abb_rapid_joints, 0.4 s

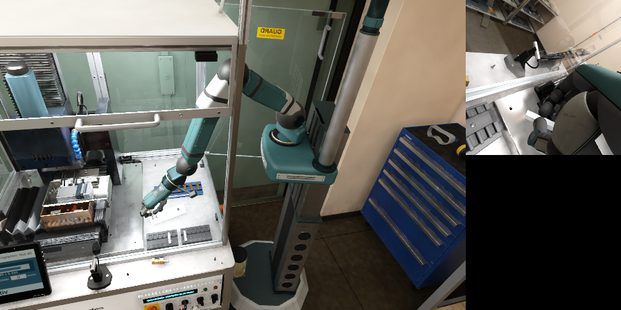R joints -29 47 112 -27 -13, 568 291 1089, 24 -2 -97, 76 63 18, 0, tips 18 35 107, 19 53 108, 7 44 64. Torso joints 901. Base. Camera 323 1013 1958, -4 -79 -62, -100 0 7
MoveAbsJ [-29.1,46.6,112.0,-26.5,-12.9], vmax, fine, tool0;
g_MoveTo 0.0;
Set_thumb [17.6,34.5,106.5];
Set_index [18.9,53.3,107.7];
Set_middle [6.8,44.5,64.2];
Set_torso [900.6];
Set_base [0.0,0.0,0.0];

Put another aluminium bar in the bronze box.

MoveAbsJ [-26.0,47.4,92.6,-4.3,-40.1], vmax, fine, tool0;
g_MoveTo 0.2;
Set_thumb [17.8,41.0,103.9];
Set_index [20.4,46.8,103.7];
Set_middle [6.8,44.6,62.9];
